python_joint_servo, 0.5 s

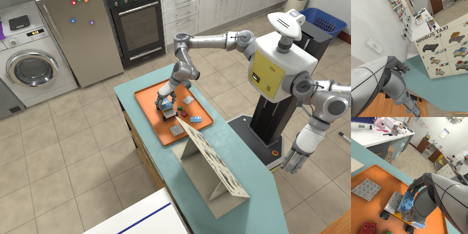R joints 68 55 -60 119 51 -88 77, 663 -162 97, -1 0 -100, 100 -4 -1, 57, tips 13 16 134, 25 89 135, 7 89 135, -11 47 60. L joints 53 131 -32 139 98 -67 67, 424 460 290, 0 0 -100, -91 -42 0, 104, tips 9 10 133, 25 -112 135, 6 -113 135, -11 -113 131. Torso joints 606. Base. Camera 977 633 1089, -25 -55 -79, -88 47 -5
right.servo_j([1.195, 0.964, -1.041, 2.077, 0.890, -1.528, 1.350])
right.gripper.move(0.057)
right.move_thumb(0.013, 0.016, 0.134)
right.move_index(0.025, 0.089, 0.135)
right.move_middle(0.007, 0.089, 0.135)
right.move_ring(-0.011, 0.047, 0.060)
left.servo_j([0.923, 2.288, -0.554, 2.421, 1.703, -1.164, 1.168])
left.gripper.move(0.104)
left.move_thumb(0.009, 0.010, 0.133)
left.move_index(0.025, -0.112, 0.135)
left.move_middle(0.006, -0.113, 0.135)
left.move_ring(-0.011, -0.113, 0.131)
torso.move(0.606)
base.move(0.000, 0.000, 0.000)

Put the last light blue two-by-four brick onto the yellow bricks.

right.servo_j([1.174, 0.967, -1.047, 2.082, 0.870, -1.516, 1.351])
right.gripper.move(0.043)
right.move_thumb(0.015, 0.059, 0.121)
right.move_index(0.024, 0.067, 0.132)
right.move_middle(0.006, 0.067, 0.129)
right.move_ring(-0.011, 0.046, 0.060)
